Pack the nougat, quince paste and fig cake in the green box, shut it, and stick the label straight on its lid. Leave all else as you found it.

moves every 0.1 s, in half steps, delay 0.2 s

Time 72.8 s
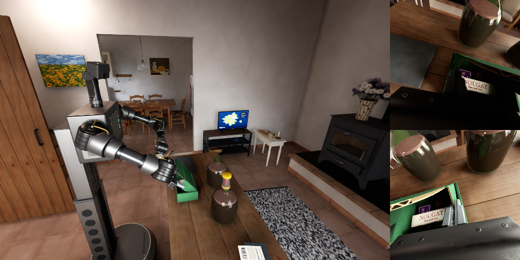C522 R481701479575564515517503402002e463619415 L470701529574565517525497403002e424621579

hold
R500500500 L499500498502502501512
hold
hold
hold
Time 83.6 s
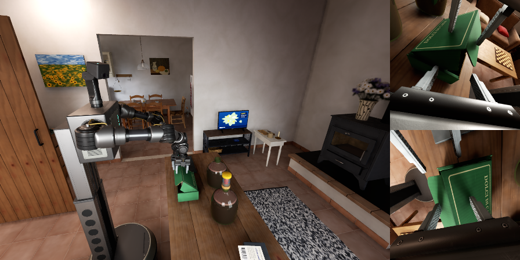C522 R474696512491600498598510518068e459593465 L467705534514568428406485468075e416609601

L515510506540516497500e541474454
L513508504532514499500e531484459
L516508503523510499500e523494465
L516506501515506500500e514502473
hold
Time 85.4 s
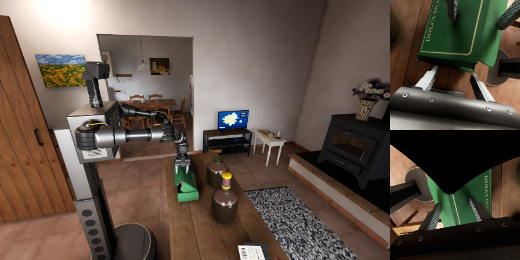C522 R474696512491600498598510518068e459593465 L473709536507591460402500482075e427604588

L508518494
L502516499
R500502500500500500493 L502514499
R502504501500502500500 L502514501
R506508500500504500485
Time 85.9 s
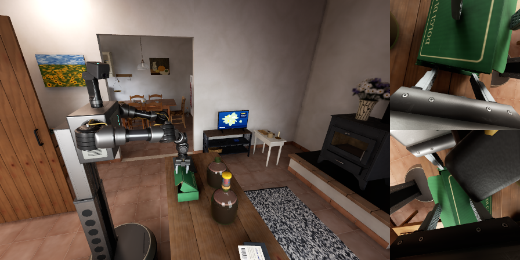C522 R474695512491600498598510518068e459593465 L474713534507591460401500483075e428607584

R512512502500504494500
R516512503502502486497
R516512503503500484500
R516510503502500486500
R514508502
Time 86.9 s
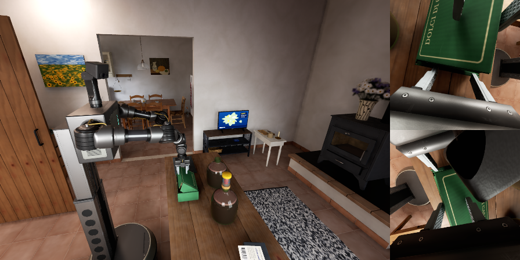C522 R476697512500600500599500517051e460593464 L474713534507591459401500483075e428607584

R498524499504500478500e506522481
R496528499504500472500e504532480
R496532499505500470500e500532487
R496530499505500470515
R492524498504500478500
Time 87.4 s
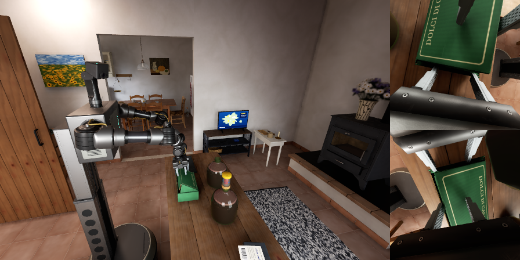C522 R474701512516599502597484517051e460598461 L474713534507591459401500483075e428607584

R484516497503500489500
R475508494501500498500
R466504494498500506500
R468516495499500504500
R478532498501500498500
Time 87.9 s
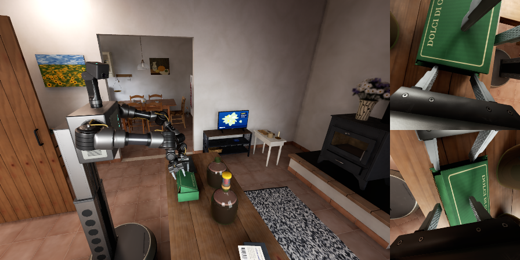C522 R468705511527596505595472516067e460601460 L475713534507591459401500483075e428607584

R487542500502500492500e487548496
R494544500501500490500e485550495
R498538499500500492500e485536500
R500528500
R502522501501500498500
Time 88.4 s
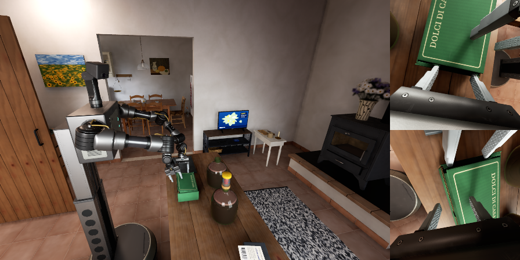C522 R465713510533594505593467516066e457610460 L475713534507591459401500483075e428607584

R502520501e493522494
R502514501
hold
hold
R501490498499500504460 L499494504
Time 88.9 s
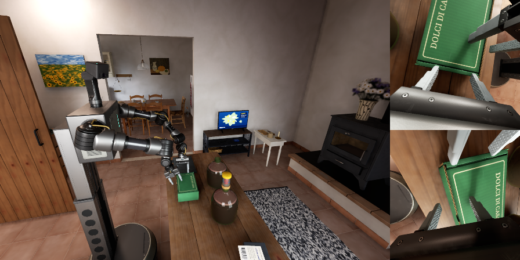C522 R465716510535593506592464515066e456613459 L475713534507591459401500483075e428607584

R502468494 L495470509
R507440477 L487442530502498499500
R507420456 L470426558502492499500
R509414428e547432435 L453436588500486500500e451442600
R513420408e547432418 L442458610500482500500e434456603
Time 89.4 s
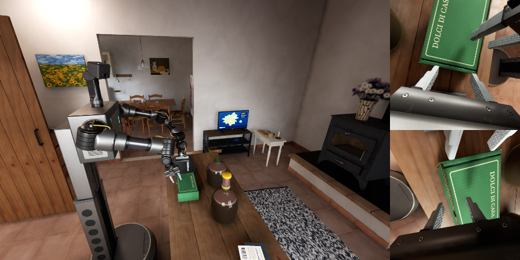C522 R466708507534594505593466515038e461606454 L473705539508592461402500482075e425599594

R517436403e540442410 L443480614500482500500e427472597
R516452413e529456417 L450490598500486500500e431484577
R513468429 L463496575499490502500e447488553
R509480450 L474496551499494502500e463490533
R504490474 L486498527
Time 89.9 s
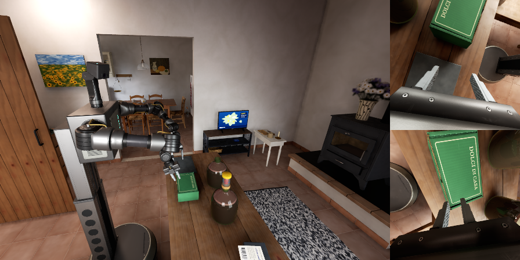C522 R469691486534594506593466515026e470593434 L460697564514592462405501468075e408591616

hold
L500502500500500500500
hold
B501500501
B509500511
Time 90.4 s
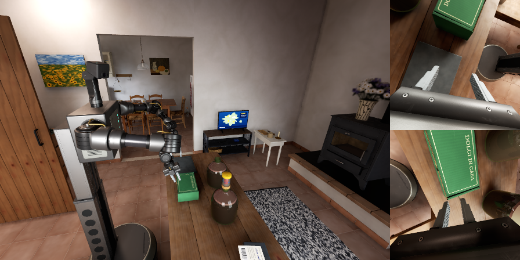C522 R470689481534594505593466516026e470591431 L457696569514591462406500466075e406591618

B524501527
L501504504 B538501542
R510506509 B544502547
B540501543
R501502502500498500500 B527501530
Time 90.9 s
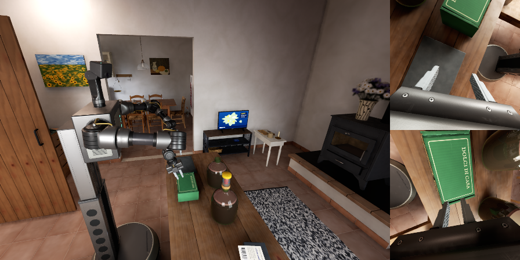C522 R479688494534594509591465523026e487591447 L459696581517592464409501458075e404591627

hold
R484492485 L486488485
hold
hold
hold
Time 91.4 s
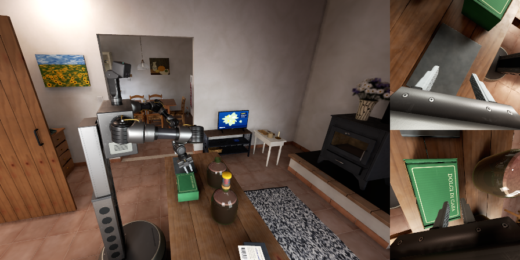C522 R488689506532594511589466530026e495591457 L462697591519592465412500452075e401590633

hold
hold
R513508504499502502500
L499498498
hold
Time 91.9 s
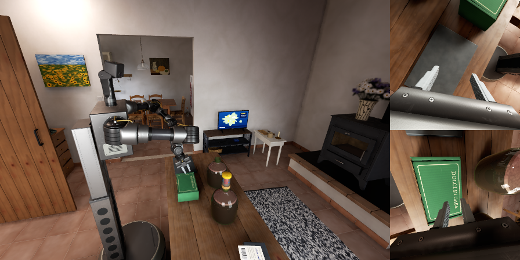C522 R488689507532594511589466530026e495591456 L462697592519591464412500452075e403591632

R493494496
R506500485
R518504468
R529504438501500498500
R533500412501502496500
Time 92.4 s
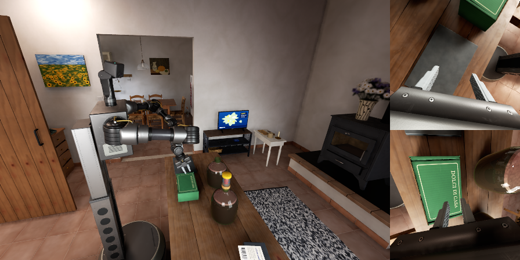C522 R488689504533594511589465529026e496591453 L460696591520591465412500452075e403591632

R538496386503504490500e517494382
R544496373506504485500e505492364
R551498371508506479500
R552500374509506478500
R548500381509506476500e451528314
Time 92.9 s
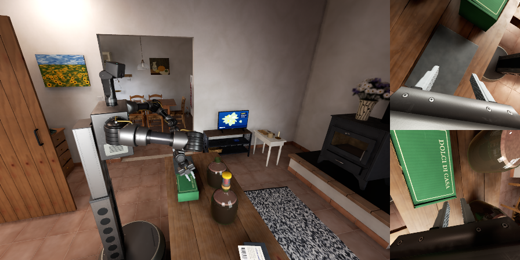C522 R499688475543590513586456525026e498590422 L461696591520591465412500452075e403591632

R543496390510508474500e428540309
R539496397510508474500e404544317
R539494405509506476500e393540341
R540492410509506476500e397534375
R543494404510506474500e404528400
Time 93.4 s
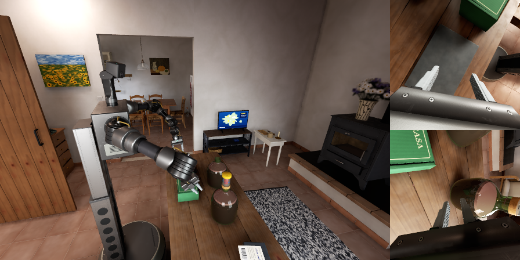C522 R510688447561578516576437516026e479599377 L461696591520592465412500452075e403591632

R549494392513506470500
R556496377514504469500
R555500372513504470500
R550508373512504474500
R550516375511502478500
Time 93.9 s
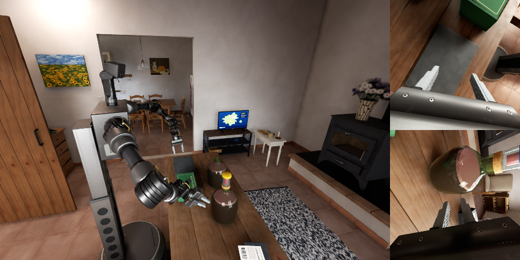C522 R521687421577561518561421506026e460601358 L461696591519592465412500452075e403591632

R547524376509502484500
R547530376505502491500e498508501
R544532382
R540530393
R528528412
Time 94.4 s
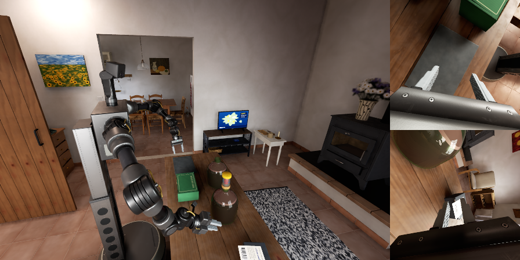C522 R534692388585548520550413499026e457602356 L461696591519592465412500452075e403591632

R521518437 L500500500
R513510462
R506504485
R501502496
hold
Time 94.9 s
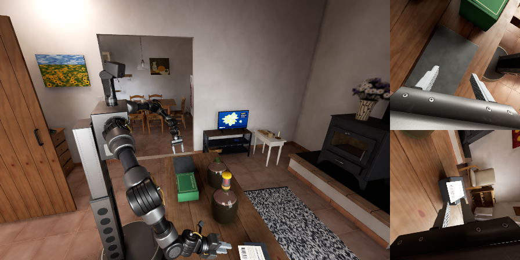C522 R540698370585548520550413499026e457607357 L461696591519592465412500452075e403591632

hold
R511510503
R525522507
R538534513500502500500
R544538513
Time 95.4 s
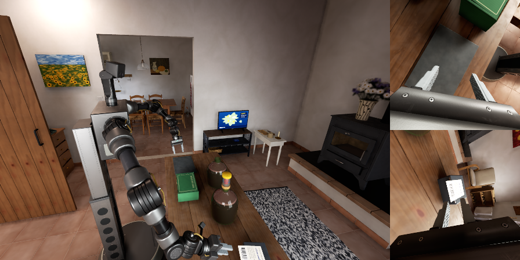C522 R542700371585549520550413499026e458609359 L461696591520592465412500452075e403591632

R542540513
R536536511
R533526510498502499500
R527518506
R524514505
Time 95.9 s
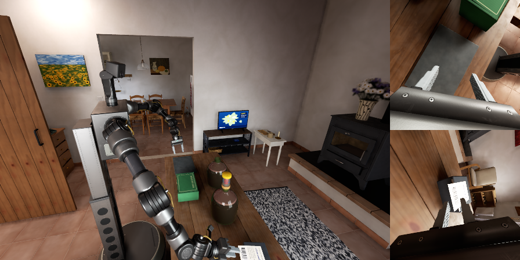C522 R553709374585548519550413499026e462622370 L461696591519592465412500452075e403591632

R524512505
R520508504
R516500503
R510490501
R504484499
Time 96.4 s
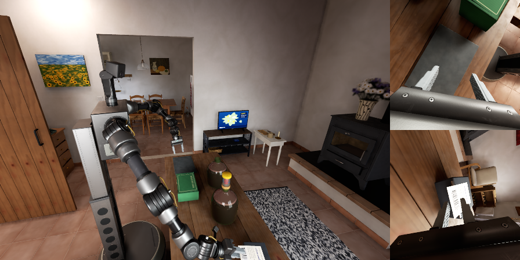C522 R558712375585549518550413499026e463628376 L461697591519592465412500452075e403591632

R499488498
hold
hold
R500500500500500500474
hold
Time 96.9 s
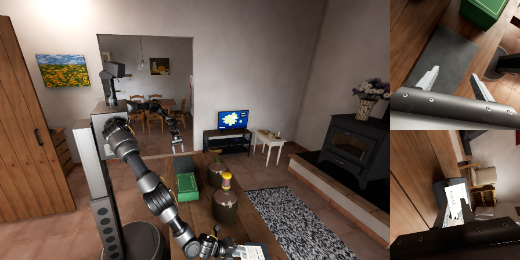C522 R559709375585549518550413499026e464626375 L461696591519592465412500452075e403591632

hold
R500498500
hold
hold
hold
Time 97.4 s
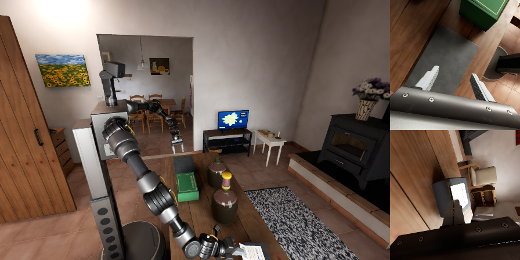C522 R559709375585549518550413499000e464625375 L461696591519592465412500452075e403591632

R498490499
R498482501
R496476501e508464481
R492474500
R494464498
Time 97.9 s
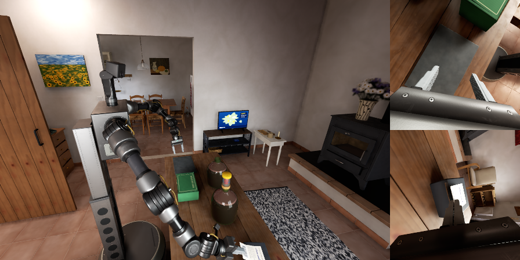C522 R558706375585549518550413499000e465621372 L461697591519592465412500452075e403591632

R494454500
R493440502
R491432502
R492440500
R494456500
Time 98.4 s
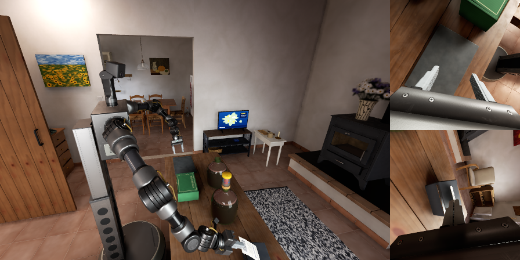C522 R556692375586549518550413499000e463607363 L461697591519592465412500452075e403591632

R498476501
hold
hold
hold
R484500512
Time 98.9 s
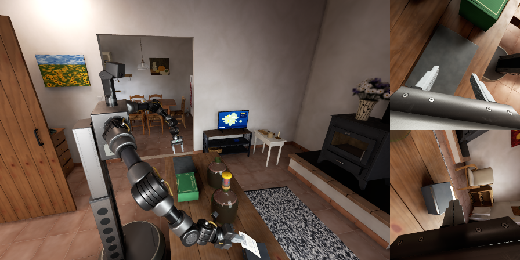C522 R556688375585549518550413499000e462602359 L461697591519592465412500452075e403591632

R463500525
R439500542501498502500
R422498558
R406498570499496502500
R395498579499496504500e482486484
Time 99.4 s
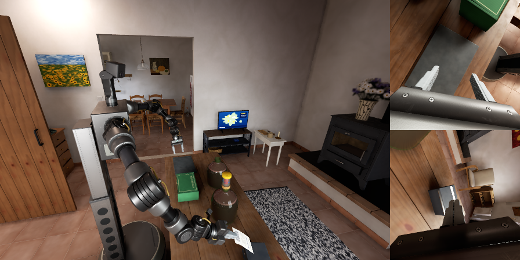C522 R545688383585550519551414499000e458599356 L461696591519592465412500452075e403591632

R392500583501496504500e492496493
R395500586501494504500
R398502591501494504500
R400500596501494504500
R407502602501494504500
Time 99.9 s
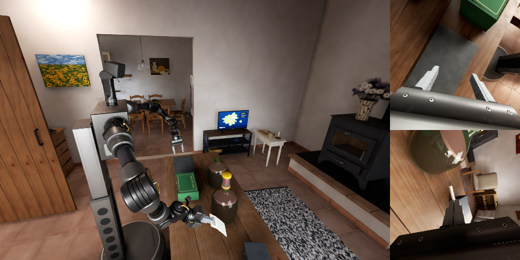C522 R517688405582553522554416502000e455599354 L461697591519592465412500452075e403591632

R414502608499492504500
R419502616498492506500
R427502620500492506500e499602554
R432502622501494504500e475622557
R434502622501494504500e446638563
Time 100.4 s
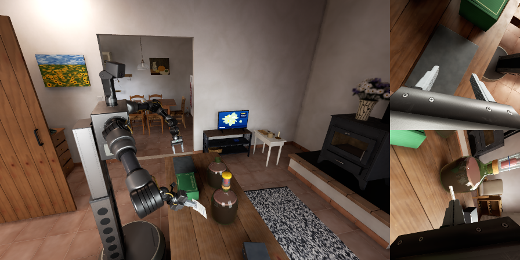C522 R495688433578557527558419505000e457618363 L461696591519592465412500452075e403591632

R442502625501494504500e423646575
R451502629499494504500e405648593
R463500631499494502500e393638612
R474500636499494502500e383624632
R487500636499496502500e385604647
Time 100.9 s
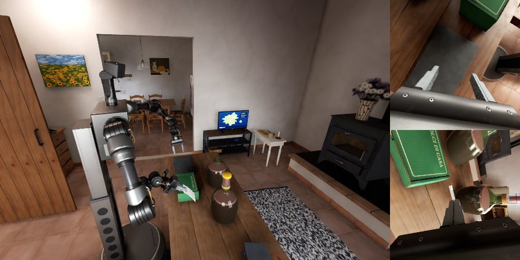C522 R481688465573561531561422508000e437654385 L461696591519592465412500452075e403591632

R496498632499496502500e392578658
R503498624499496502500e405552651
R505498608e423530633
R505498581500498500500e445512600
R504498556e475504563
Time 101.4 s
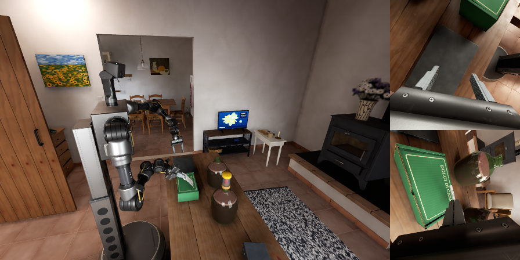C522 R480689500571563532563423511000e411672422 L461697591519591465412500452075e403591632

R502498528e493502529
Re502502509
R502498501
hold
hold
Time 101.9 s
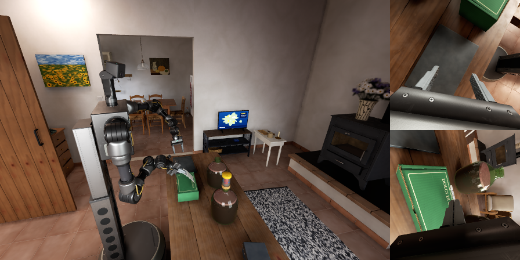C522 R480689505571563533563423511000e408673431 L461697591519592465412500452075e403591632

hold
hold
R502498499
hold
hold
hold
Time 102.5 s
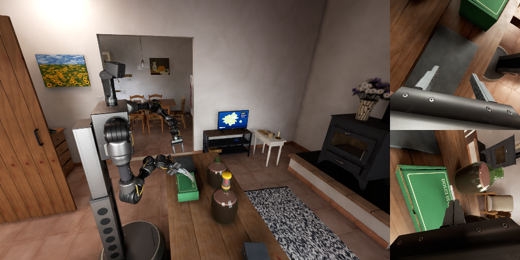C522 R481688505571563533563423511000e408673431 L461696591519592465412500452075e403591632

R500514500
R499528502502498501500
R494534498
R489532497
R482528497
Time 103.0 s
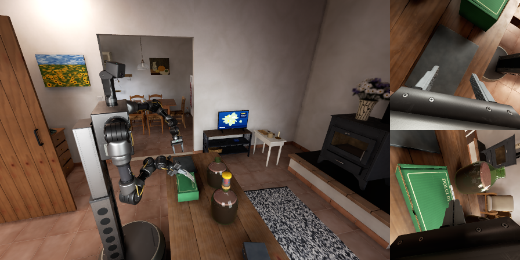C522 R481692505570563534563423511000e409673427 L461697591519591465412500452075e403591632

R480526498
R480526498
R482528497
R485530495
R489530497
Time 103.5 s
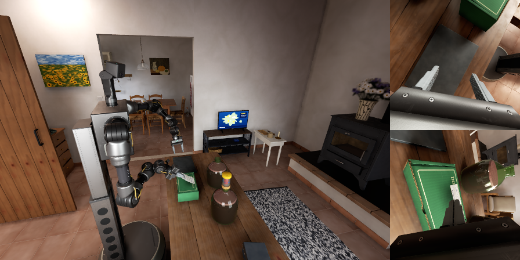C522 R476699505570563534563423511000e406672423 L461697591519591465412500452075e403591632

R490528499
R494524500
R496522499
R496520499500500500513
R498514499
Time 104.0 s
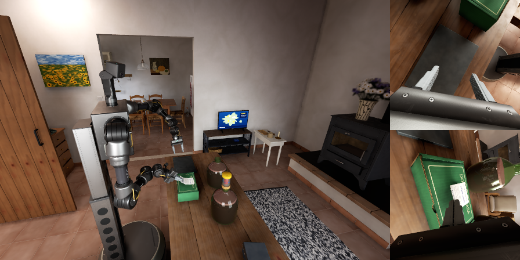C522 R474706504570563534563423511000e405672421 L461696591519592465412500452075e403591632

hold
hold
R498500499
R489498495
R476498489
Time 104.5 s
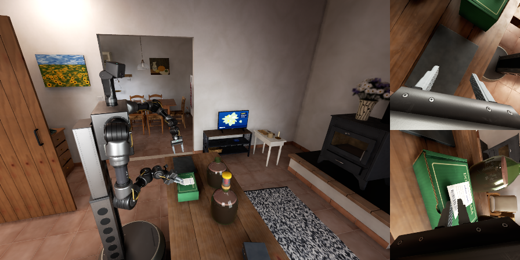C522 R473709504570563534563423511013e405672421 L461697591519592465412500452075e403591632

R469498485
R469496485
R475488486
R480482490
R489486495
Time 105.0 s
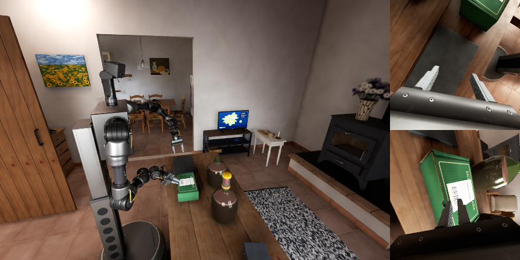C522 R467708501570563534563423511013e399672418 L461696591519592465412500452075e403591632

hold
hold
hold
R513490512497500503487
R530484524493500504500
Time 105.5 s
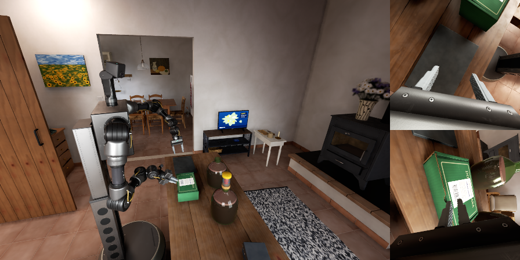C522 R465706500570563534563423511013e398671417 L461697591519592465412500452075e403591632

R553484531488502507500
R571494529481504509500
R582504527480504513500
R584514519482502511500
R580518511488502507500
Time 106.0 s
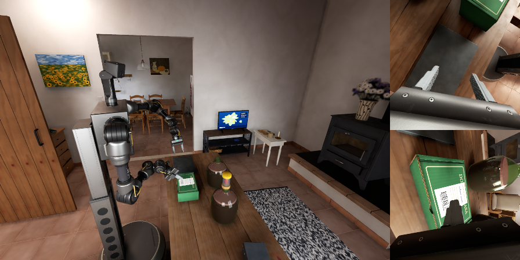C522 R479704507566571524568430519000e407673435 L461697591519592465412500452075e403591632

R569516508
R544516505498500501500
R520520502499500502500
R504524499
R500524500
